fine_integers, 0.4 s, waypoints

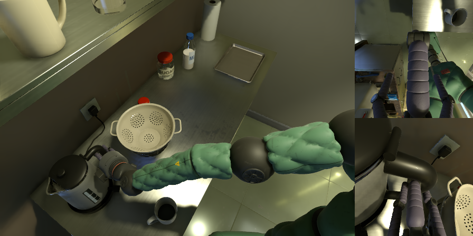R 782 -385 140, 71 -58 -40, -1 -58 81, 33. L 568 36 395, 0 0 -100, 0 -100 0, 102. Camera 476 -74 822, 2 -58 -82, -100 -4 1
78232,-38528,14008,20520,4297,8617,3316,56813,3556,39455,-31396,-9,29,10200

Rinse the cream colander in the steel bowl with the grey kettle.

78270,-38269,12916,20448,4335,8569,5032,56807,3607,39456,-31408,-19,10,10200
